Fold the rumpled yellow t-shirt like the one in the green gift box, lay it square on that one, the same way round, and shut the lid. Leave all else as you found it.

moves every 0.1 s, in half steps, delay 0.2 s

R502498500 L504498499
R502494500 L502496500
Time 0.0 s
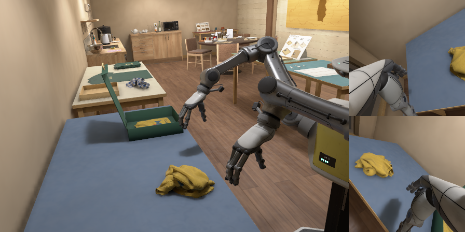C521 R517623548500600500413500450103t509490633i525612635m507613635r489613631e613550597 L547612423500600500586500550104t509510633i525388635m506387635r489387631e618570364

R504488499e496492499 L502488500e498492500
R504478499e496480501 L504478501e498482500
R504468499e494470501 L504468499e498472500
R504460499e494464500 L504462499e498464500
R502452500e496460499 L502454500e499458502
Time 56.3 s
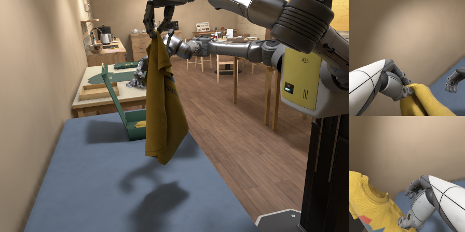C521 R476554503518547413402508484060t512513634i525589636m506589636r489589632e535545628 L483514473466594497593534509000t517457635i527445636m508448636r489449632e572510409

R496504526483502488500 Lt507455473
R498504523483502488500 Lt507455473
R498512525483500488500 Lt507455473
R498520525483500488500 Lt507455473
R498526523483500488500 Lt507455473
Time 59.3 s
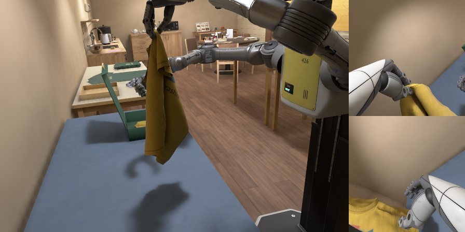C521 R472567516528509404406525475060t512513634i525589636m506589636r489589632e542559637 L483514473466594500594534500000t517457635i527445636m508448636r489449632e574512406

R502504485498490500500 L503496497502522501500t507454473
R503502487498490500500 L503498497502522501500t507454473
R503504487500490500500 L503500497500522500500t507454473
R501504487500490502500 L503498497500522500500t507454473
R501502487499490502500 L503496497500524500500t507454473
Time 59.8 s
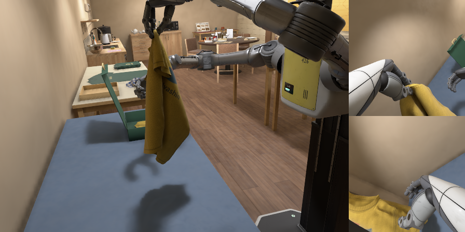C521 R473568513537507407409524466060t512513634i525589636m506589636r489589632e539568632 L483514474466594507592534480000t517457635i527445636m508448636r489449632e576514402

R501504487498490500500 L503498497500524500500t507454473
R502504485498490500500 L503498497502522500500t507454473
R503504487498490500500 L503498497502522500500t507454473
R501504487499490502500 L503498497500522500500t507454473
R501504487499490502500 L501498498500522500500t507454473
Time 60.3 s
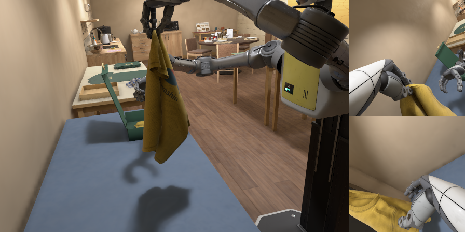C521 R473570510545506411413522457060t512513634i525589636m506589636r489589632e537574626 L483514473469594514586534461000t517457635i527445636m508447636r489449632e576517400

R501502487498490500500 L502498500500522500500t507454473
R503502487498490500500 L502498500500522500500t507454473
R503504487498490500500 L504496499500522500500t507454473
R503504489498490500500 L503498497500520500500t507454473
R503502489498492500500 L503498497502518500500t507454473
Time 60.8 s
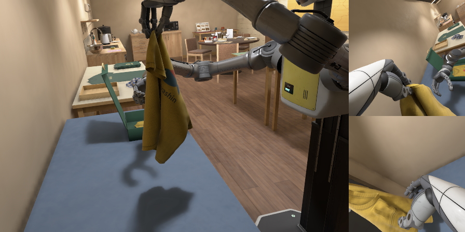C521 R473571507555505416417521447060t512513634i525589636m506589636r489589632e534579619 L483514473473594521574534442000t517457635i527445636m508447636r489449632e575520400

R502500491500494502500 L504498499500514500500t507454473
R503500495 L504498501500510500500t507454473
R502498500500498500500 Lt507454473
Lt507454473
R504498499 Lt507454473
